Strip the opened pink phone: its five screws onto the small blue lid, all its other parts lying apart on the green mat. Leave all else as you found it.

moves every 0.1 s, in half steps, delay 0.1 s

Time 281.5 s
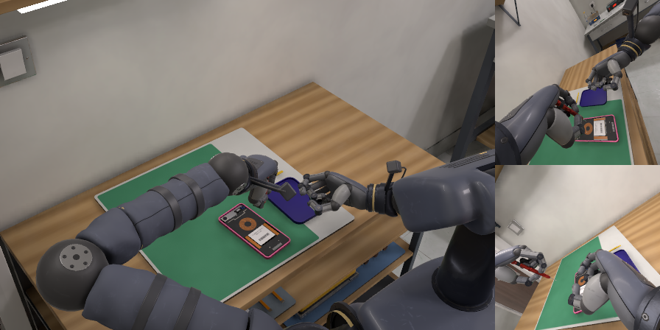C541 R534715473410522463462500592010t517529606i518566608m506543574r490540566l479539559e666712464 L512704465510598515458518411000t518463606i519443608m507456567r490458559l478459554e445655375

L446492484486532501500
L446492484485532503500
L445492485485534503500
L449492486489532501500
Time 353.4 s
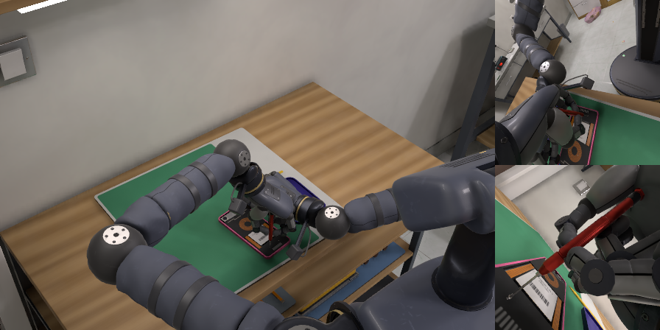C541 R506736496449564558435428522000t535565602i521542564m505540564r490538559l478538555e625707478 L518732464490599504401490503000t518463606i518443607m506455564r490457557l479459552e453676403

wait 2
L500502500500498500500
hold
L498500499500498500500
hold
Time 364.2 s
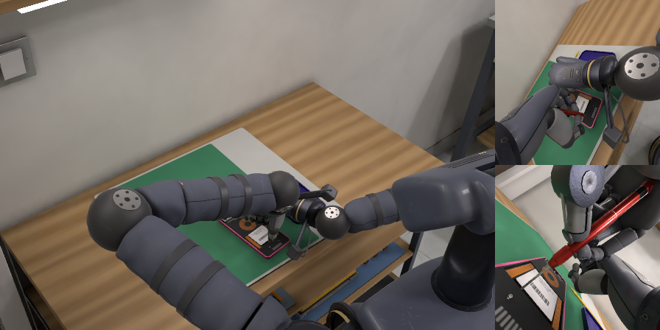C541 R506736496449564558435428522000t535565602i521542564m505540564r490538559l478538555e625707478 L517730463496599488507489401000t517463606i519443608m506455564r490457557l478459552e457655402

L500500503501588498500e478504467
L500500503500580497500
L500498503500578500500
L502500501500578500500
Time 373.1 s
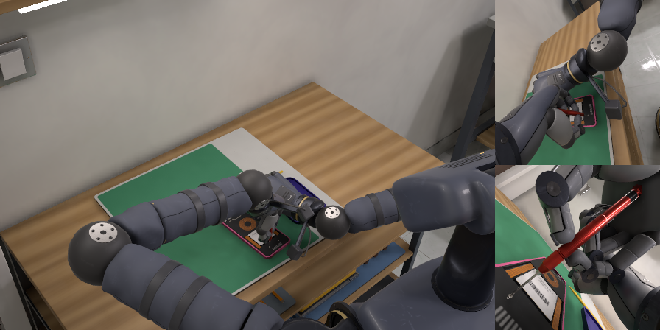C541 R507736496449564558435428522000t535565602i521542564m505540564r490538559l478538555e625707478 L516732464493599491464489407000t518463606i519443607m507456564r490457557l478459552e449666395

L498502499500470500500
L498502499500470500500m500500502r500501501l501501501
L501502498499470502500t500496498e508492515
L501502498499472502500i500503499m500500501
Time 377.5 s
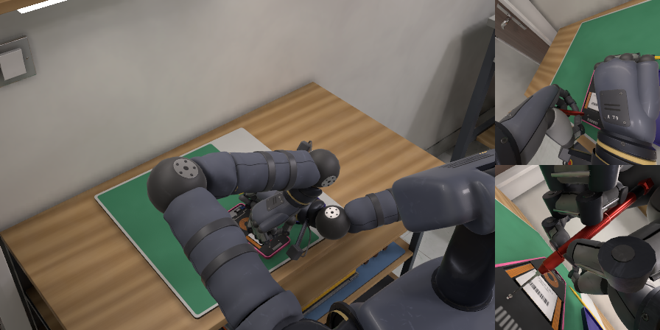C541 R507736496449564558435428522000t535565602i521542564m505540564r490538559l478538555e625707478 L518732462511599497599489505000t518463606i518443608m506456567r490459560l478460554e476657422

L500498500l501500499
L500494500
L499492502498508499500
L497494503497522500500
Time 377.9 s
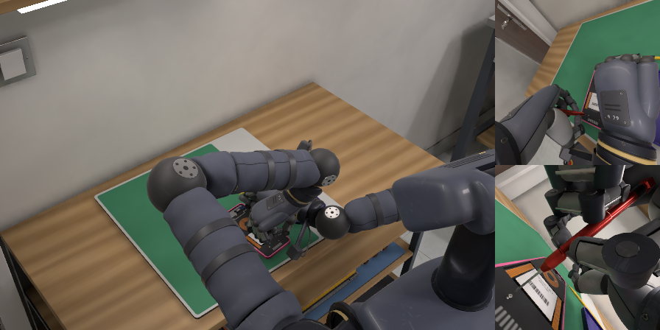C541 R507736496449564558435428522000t535565602i521542564m505540564r490538559l478538555e625707478 L518731462511599497599489504000t518463606i518443608m506456567r490459559l479460554e476657422

L497496503497544500500e492484488
L499496502498564499500
L497496500500580500500
L497496500500590500500i501503498m500500499r500499500
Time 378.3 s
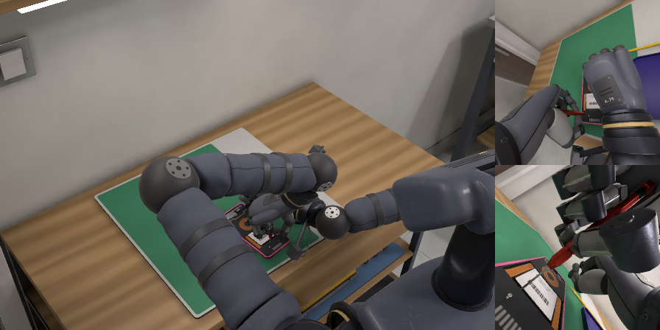C541 R507736496449564558435428522000t535565602i521542564m505540564r490538559l478538555e625707478 L518730462509599491594488467000t518463606i518443608m506456567r490459559l479460554e473655419

L499498502500594500500t500496498i501504498e455492455
L499498502501596498500m500500498r500499499l500499499
L499500502501596498500m500500498r499499498
L499500502500596500500m500500498l500499499e451512444
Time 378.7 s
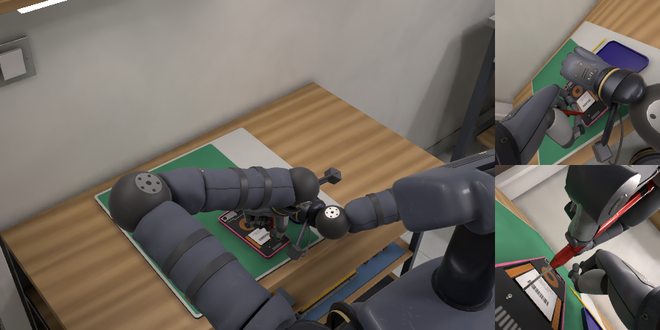C541 R507736496449564558435428522000t535565602i521542564m505540564r490538559l478538555e625707478 L517730463501599487549488413000t517463606i519443608m506456566r490458559l479459553e463654410

L500500503500598500500l500500499
L500500503500598500500
L500500503500592500500e472512461
L500500503501586498500
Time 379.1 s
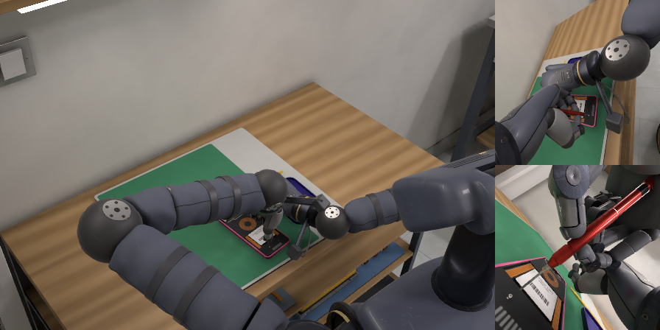C541 R507736496449564558435428522000t535565602i521542564m505540564r490538559l478538555e625707478 L517730463492599490478488403000t517463606i519443608m506456564r490457557l478459552e454657398

L502500504501582498500
L502500501500580500500
L502498501500582500500e492546504
L502500501500588500500e496578517
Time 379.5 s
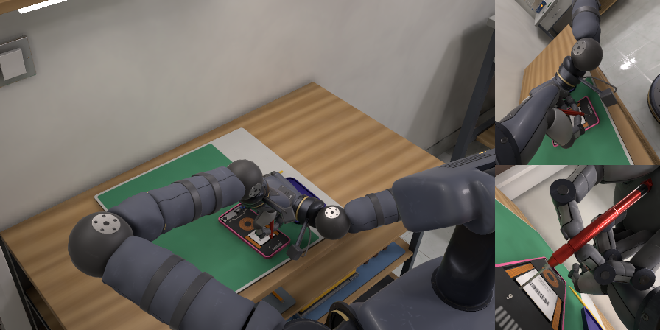C541 R507736496449564558435428522000t535565602i521542564m505540564r490538559l478538555e625707478 L517730464488599496426488433000t517463606i519443608m506456564r489457557l478459552e450661395

L502502501500592500500
L503502500500588500500
L506500499500576500500
L503500500500558500500
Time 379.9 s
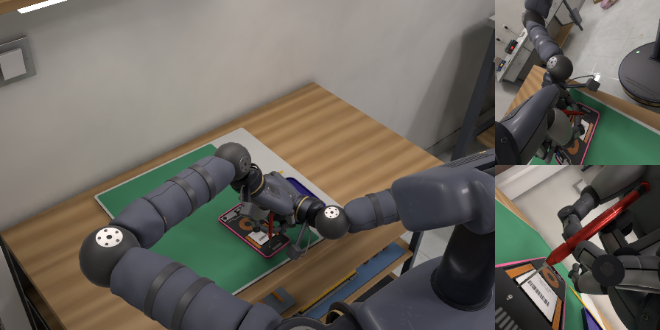C541 R506736496449564558435428522000t535565602i521542564m505540564r490538559l478538555e625707478 L517730464488599504401489492000t517463606i519443608m506456564r489457557l478459552e451674400

L500502500500540500500t501497499i500503499
Lm500500501l501500501
L500502500500502500500i500503498r500501501
L500502500500494500500i501502499
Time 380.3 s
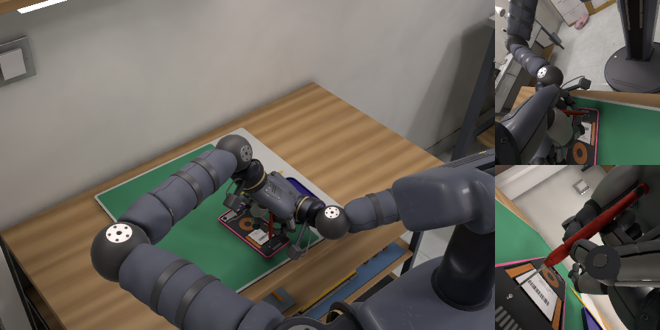C541 R507736496449564558435428522000t535565602i521542564m505540564r490538559l478538555e625707478 L518730465490599507402489515000t518463607i518443608m506456565r489457557l478459552e454677405

L501502498500492500500m500500502r500501502l500501501
L500502500500494500500l500501502
L500502500500494500500t500498499m500500502
hold
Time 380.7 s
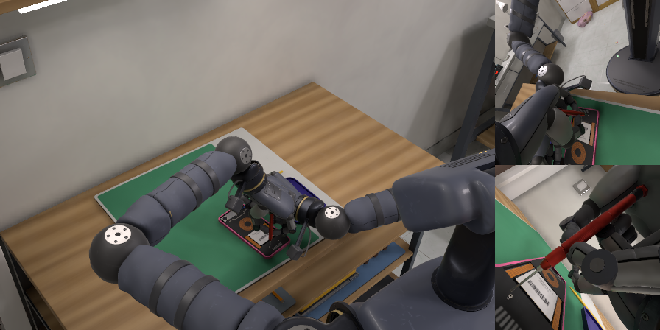C541 R507736496449564558435428522000t535565602i521542564m505540564r490538559l478538555e625707478 L518731465490599506401489511000t518463607i519443608m506456567r490459559l478460554e454677404

L500500500502496501500
hold
hold
hold
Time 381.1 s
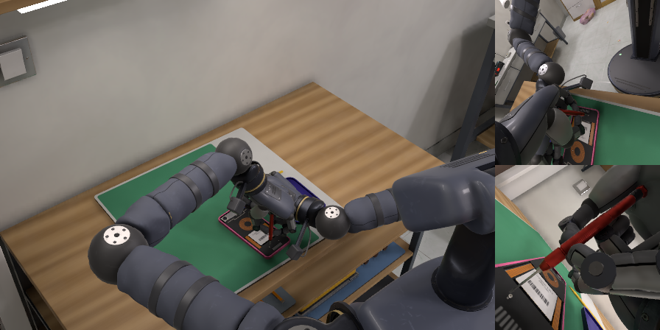C541 R507736496449564558435428522000t535565602i521542564m505540564r490538559l478538555e625707478 L518731465489599507401489508000t518464607i519443608m506456567r490459560l478460555e453677403

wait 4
L500500500
L500502500500498500500
hold
L500502503500498500500
L500502503500496500500
L500504503
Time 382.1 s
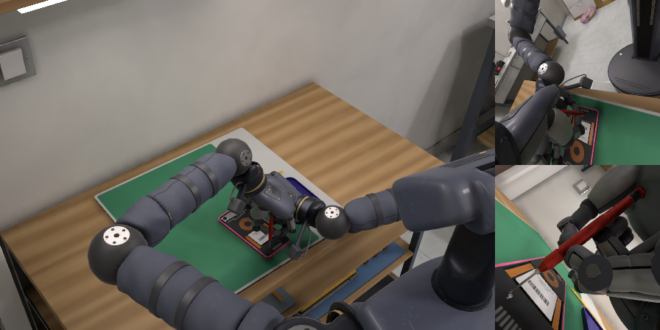C541 R507736496449564558435428522000t535565602i521542564m505540564r490538559l478538555e625707478 L518732465489599507401489507000t518464607i519443608m506456567r490459560l478460555e453677403

L500502500500498500500
L500502500e502490501
Lt501497498i500503498e500494500
Lt501496498l501500499
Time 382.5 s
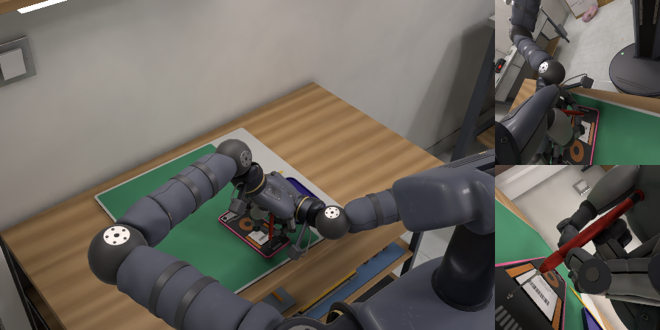C541 R507736496449564558435428522000t535565602i521542564m505540564r490538559l478538555e625707478 L518732465489599506401489505000t518464607i519443608m506456567r490459560l478460555e453676403

Lm500500499r500500499l501499499
Lm500500498r500499499
Li501504498r500499498l500499499
Lt501495498m500500498l500499499
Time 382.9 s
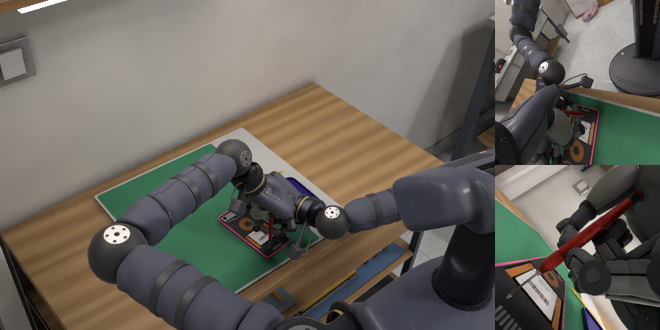C541 R507736496449564558435428522000t535565602i521542564m505540564r490538559l478538555e625707478 L518732465489599507401489505000t518463606i519443607m506456566r490458559l479459553e453676403

Lm500500498l500500499
Lt501496498i500503498
Lt501497499i500503499m500500501
Lr500500501
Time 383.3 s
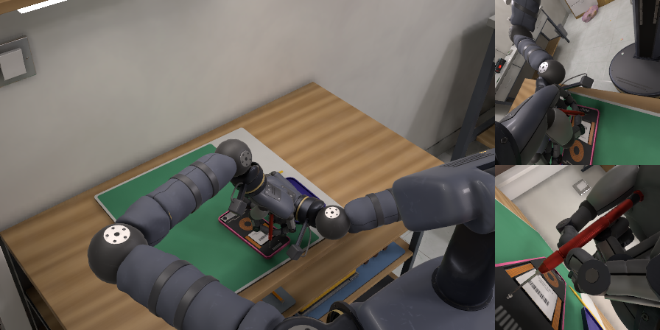C541 R507736496449564558435428522000t535565602i521542564m505540564r490538559l478538555e625707478 L518732465489599506401489505000t518463606i519443607m506456564r490458558l478459552e453676403

Ll501500501
L500500503500498500500
Lt501496498i501503498
L499502502500498500500i501504498m500500499r500500499l500500499
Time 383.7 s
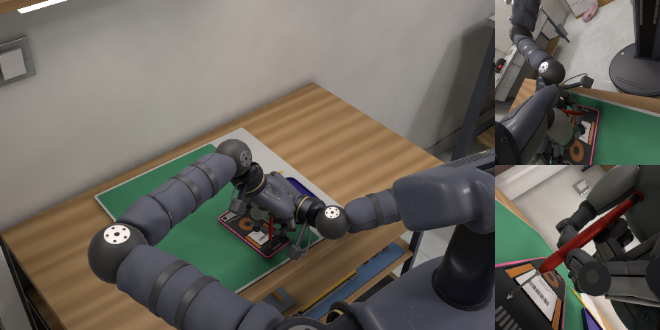C541 R507736496449564558435428522000t535565602i521542564m505540564r490538559l478538555e625707478 L518732465489599506401489505000t518463606i519443608m506456566r490458559l479459553e453676403

L500502500
Lt500496498r500500498
Lm500500499
hold
